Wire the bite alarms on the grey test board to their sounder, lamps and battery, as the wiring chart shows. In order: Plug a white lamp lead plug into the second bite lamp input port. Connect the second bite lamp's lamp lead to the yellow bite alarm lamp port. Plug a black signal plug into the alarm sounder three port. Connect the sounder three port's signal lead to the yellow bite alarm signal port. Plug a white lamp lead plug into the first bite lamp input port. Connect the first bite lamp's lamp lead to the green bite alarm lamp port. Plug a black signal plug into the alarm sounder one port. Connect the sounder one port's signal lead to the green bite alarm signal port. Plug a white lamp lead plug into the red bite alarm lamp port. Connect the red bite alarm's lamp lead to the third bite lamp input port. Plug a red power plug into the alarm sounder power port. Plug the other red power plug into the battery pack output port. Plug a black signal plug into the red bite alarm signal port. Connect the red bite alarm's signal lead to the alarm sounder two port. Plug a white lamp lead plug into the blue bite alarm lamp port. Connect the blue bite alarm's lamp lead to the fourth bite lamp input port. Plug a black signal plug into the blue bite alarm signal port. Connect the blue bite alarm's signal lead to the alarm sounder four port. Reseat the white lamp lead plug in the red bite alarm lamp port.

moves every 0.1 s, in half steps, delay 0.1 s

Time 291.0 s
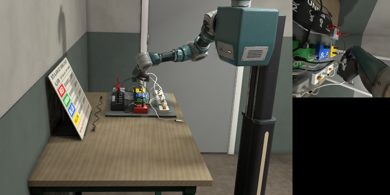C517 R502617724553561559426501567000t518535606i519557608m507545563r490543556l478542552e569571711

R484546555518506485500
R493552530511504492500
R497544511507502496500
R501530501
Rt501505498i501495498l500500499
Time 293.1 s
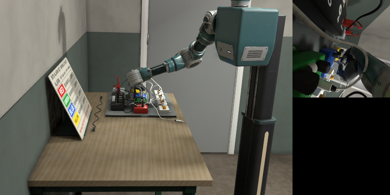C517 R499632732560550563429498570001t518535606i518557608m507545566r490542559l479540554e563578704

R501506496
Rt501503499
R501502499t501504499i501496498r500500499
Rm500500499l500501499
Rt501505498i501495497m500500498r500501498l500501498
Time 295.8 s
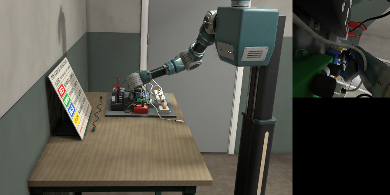C517 R499635732559550563429497570001t515535605i518558609m507545563r490543556l478542551e563581702

Rt500494500i499507499m500500502r500499501l500499501
Rt501493501m500499506r500500503l500500503
Rt502497501m500498507r500499504l500499503
Rm499499507r500497505l501498506
R501496499m499500505r500498505l500498503
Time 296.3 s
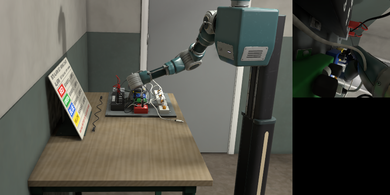C517 R499636732560550563429497570011t516528606i517565608m507543569r490543559l478542553e563581702

R497482494r500499504l500500503
R493462490r500500503l500500502
R494444483496496501500
R499432476492488503500m500500501r500500502
R504430459482474510500l501500501e535444547
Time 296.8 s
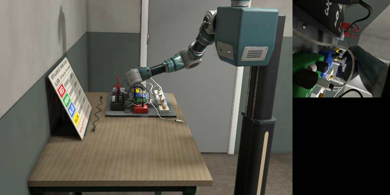C517 R497627729557552563427498568010t517529606i517566608m506543573r490540565l478540558e564576706

R507438439472460517500l501499501
R510450422467452518500t500503499i500497499m500501500r500500499
R510464414465450518500t500501500i500498500r499500500
R509474412462450515500t501503499i501497499r500500499l500500499
R507482414460450511500t500499500i500500501m500500501r500500501l500501500
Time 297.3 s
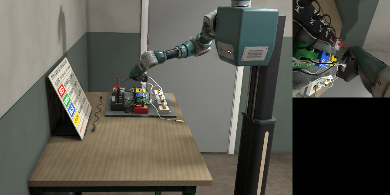C517 R497615713526573563407500537008t517531606i518564607m506543574r490540566l479539559e577563716

R506488418462450507500
R506492421460450503500i500501500l500500501
R512496427459448498500e568508486
R520502432458448497500e569526473
R534506438460450494500r500500499e565528469
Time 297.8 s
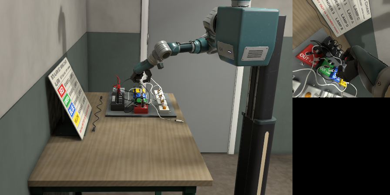C517 R498613687497595532401502484009t517530606i518564608m506543574r490540567l479539560e599563713

R545510441462450490500e554524472
R555514442462450484500e541524473
R562518444462450481500e531528472
R568520444465450479500e517514486
R572524445469450474500e500496503
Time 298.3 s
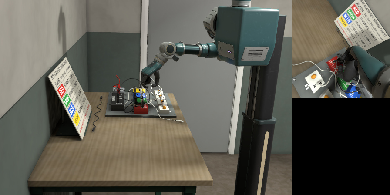C517 R511615672501600500417501444009t517530606i518564608m506543574r490540566l479539560e608569707

R577528447472450472500e487490513
R578536448475452469500
R574550449477454469500
R564562454483458472500
R543570466490472479500
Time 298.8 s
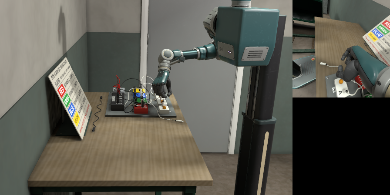C517 R533624657531594483450500413009t517530606i518564608m506543574r490540566l479539560e604567710

R523570480494486489500
R510558490497494494500
R506542494500496497500
R501522496
R500506497500500500500
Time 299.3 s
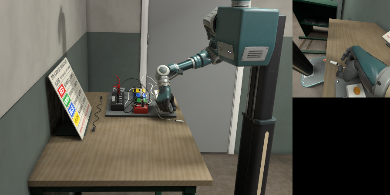C517 R540640652544588483464500407009t517530606i518564608m506543574r490540566l479539560e597573709

hold
hold
hold
R510506490
R518514482
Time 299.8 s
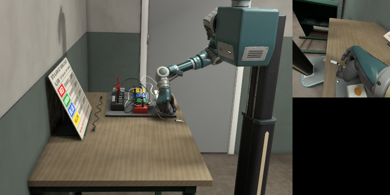C517 R540641651544588483464500407009t517530606i518564608m506543574r490540566l479539560e597574708

R524524479
R523532480
R517532486
R509528492
R503520497
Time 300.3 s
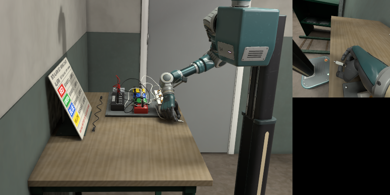C517 R545648647544588483464500407009t517530606i518564608m506543574r490540566l479539560e600576706

R500514497
R500508497
hold
Rt499504501i500496501
hold
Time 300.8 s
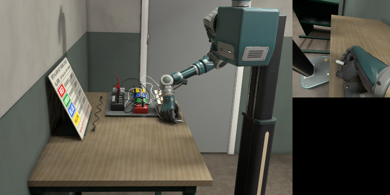C517 R545650647544588483464500407009t518530605i518564607m506543574r490540566l479539560e600577705

Ri500496501
Rt499503500i500495500
R503506500i500495500
Ri500495500
Rt499498500i499500500
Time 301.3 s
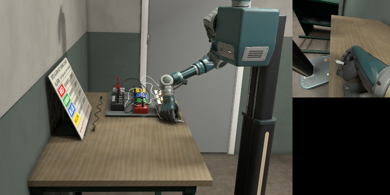C517 R545650647544588483464500407002t518534606i518558608m506543574r490540566l479539560e600577705

Rt499501499i500498499m500500499r500500499l500500499
Rt500503498i501497498m500500497r500500497l501500497
Rt500505498i501495498
Rt500504499m500500497r500500497l501501497
Rt500504499m500500497r500500497l501500497
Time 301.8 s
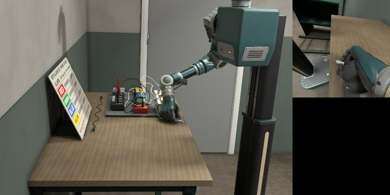C517 R545650647544588483464500407000t518535604i519557606m506543572r490540563l479539557e600578705

Ri501495499m500500497l500500498
Rm500500497r500500497l500500498
hold
R503496500500502500500t499505499m500500497r500501497l500501498
R503480500
R501458501501502501500i500495498m500500497l500501498
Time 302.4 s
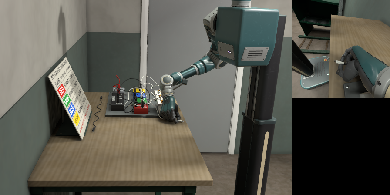C517 R545650647543588483464500407000t518535605i519557607m506544567r490540559l479540554e600577705

R497438506503502506500t501502499i500497499m500501498r499501499
R496420513504502507500m500501499r499502500l500501500
R493404518503504508500m500501501r500501501l500500501
R490398527504504510500e534468506
R484400538506502511500t500504498i500496498e541504482
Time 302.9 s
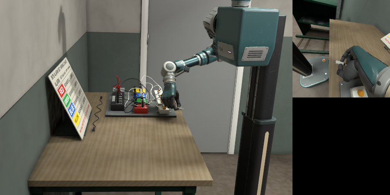C517 R544632650538591484461500408001t518535606i519557608m506545564r490542558l478541552e605567710

R479406549506502511500t501505498m500500499r500501499l500500499e534534466
R476410558506502511500i501495497m500500498r499501498e514530475
R473414564506500511500t501506498i501494497l500501498e496506499
R471418568506500511500
R470420569507502513500
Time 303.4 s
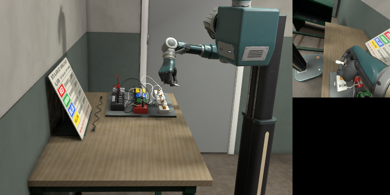C517 R537604666525596488460500409001t518535606i519556608m506545563r490543557l478542551e611569706

R471422571507502513500
R470424572507500513500
R467426575507500513500
R469428576507502516500
R470430578508502517500
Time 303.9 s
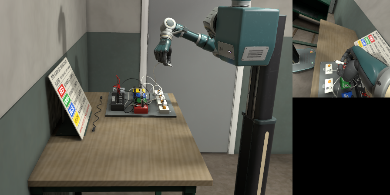C517 R529585685514599494458500409001t518535606i519556608m506545563r489543556l478542551e605566710

R471434579508502517500e472472523
R470436580510502518500e476462524
R471442585511502520500e474468520
R474446588513504521500e474480514
R480464590517506528500e487496504
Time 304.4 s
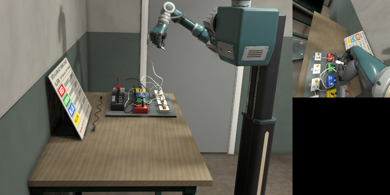C517 R520567708496600501457499410001t518535606i519556608m506545563r489543556l478542551e598559715

R487490595521510535500e509518492
R498524589524518541500e533544473
R507558578527526544500
R512584564530530541500
R513598552531530537500
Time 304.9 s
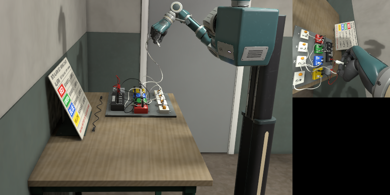C517 R517568734465591522445499417000t518535606i519556608m506545563r489543556l478542551e603567711

R511604542531530534500
R511606537530528530500
R510608533528526526500
R508610531525524523500
R507612527524522518500
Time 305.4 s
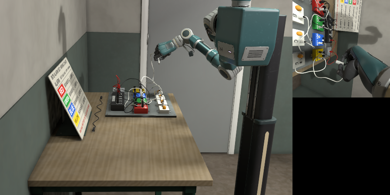C517 R520594748451567555425500434001t518535606i519556608m506545563r489543556l478542551e612590686

R506614525520516514500
R503606520516510510500
R503590514511506506500
R503568508507504504500
R500550503i501495498r500500499
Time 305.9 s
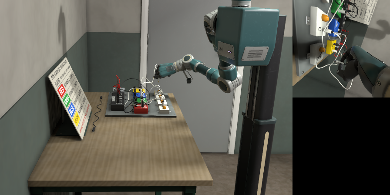C517 R522622757452551571417500444000t518535606i519556608m506545563r489543556l478542551e608601669

R500530500501502501500t501503499i501497499
R499512499m500500501r500500501l501499501
Rm500500502r500499502l501499502
R500500497i500497498m500499503r500499503
Rl501500502
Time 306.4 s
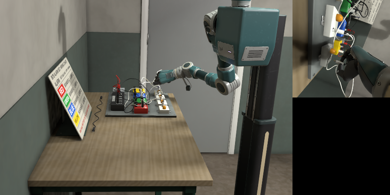C517 R522629758452549573416499445001t519535606i519557608m506545565r490542557l478541552e606603667

hold
hold
hold
hold
R496504493503500497500
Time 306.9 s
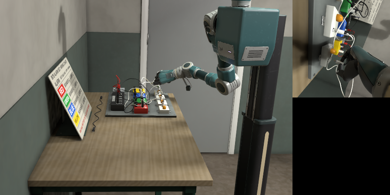C517 R522629758452549573416499445000t519535606i518557608m506544566r490542559l479541553e606603667

R493510490504500496500
R496512493
R499512496
R500510497
R499508499
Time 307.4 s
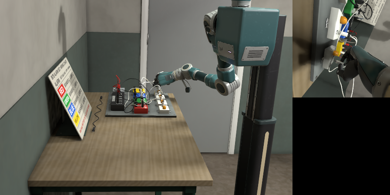C517 R521633757453549574416502446000t519535606i518557608m506544566r490542559l479541553e605604666

R499506499
R499506499
R500506497
R501506496
hold
